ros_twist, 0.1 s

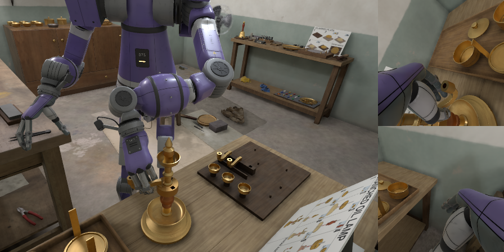R 358 -242 926, 26 33 -91, 79 -62 0, 96, tips 15 -12 123, 21 106 124, 4 106 125, -13 107 122. L 515 96 911, -8 35 -93, -98 -21 1, 22, tips 15 -27 125, 24 -63 126, 7 -64 125, -10 -40 62. Base. Camera 1003 184 1365, -87 1 -49, -2 100 7

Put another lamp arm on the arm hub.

right_twist: {linear: {x: 0.000, y: 0.000, z: 0.000}, angular: {x: 0.00, y: 0.00, z: 0.00}}
right_gripper: {position: 0.096}
right_thumb: {thumb_x: 0.000, thumb_y: 0.000, thumb_z: 0.000}
right_index: {index_x: 0.000, index_y: 0.000, index_z: 0.000}
right_middle: {middle_x: 0.000, middle_y: 0.000, middle_z: 0.000}
right_ring: {ring_x: 0.000, ring_y: 0.000, ring_z: 0.000}
left_twist: {linear: {x: 0.000, y: 0.000, z: 0.000}, angular: {x: 0.00, y: 0.00, z: 0.00}}
left_gripper: {position: 0.021}
left_thumb: {thumb_x: 0.000, thumb_y: 0.000, thumb_z: 0.000}
left_index: {index_x: 0.000, index_y: 0.000, index_z: 0.000}
left_middle: {middle_x: 0.000, middle_y: 0.000, middle_z: 0.000}
left_ring: {ring_x: 0.000, ring_y: 0.003, ring_z: 0.011}
cmd_vel: {linear: {x: 0.000, y: 0.000}, angular: {z: 0.00}}
